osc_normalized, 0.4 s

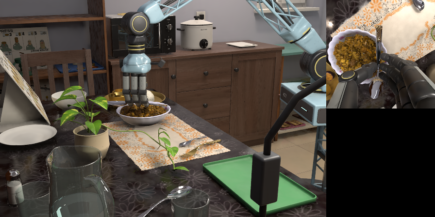R 802 148 112, -1 3 -100, 29 96 3, 3, tips 0 -20 176, 30 7 178, 0 6 178, -30 6 178. Base. Camera 782 1501 500, -5 -95 -30, -100 6 -1

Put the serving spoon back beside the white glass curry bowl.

[0.615, -0.143, -0.044, -0.010, -0.005, -0.992, 1.00, 0.000, 0.000, 0.000, 0.000, 0.000, 0.000, 0.000, 0.000, 0.000, 0.000, 0.000, 0.000, 0.000, 0.000, 0.000]
